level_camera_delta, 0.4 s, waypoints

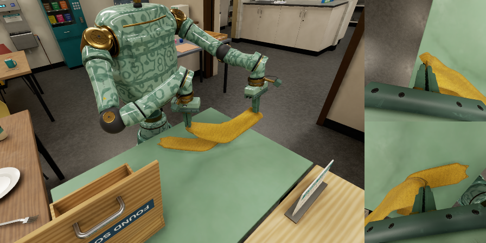R -12 503 670, 4 100 -1, -97 4 22, 2. L 300 503 751, 9 99 -12, -75 -1 -67, 3. Base. Camera 645, -4 59 81, 100 7 0

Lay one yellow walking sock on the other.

R396518479500497504498 L399519489514497510498 B500500500
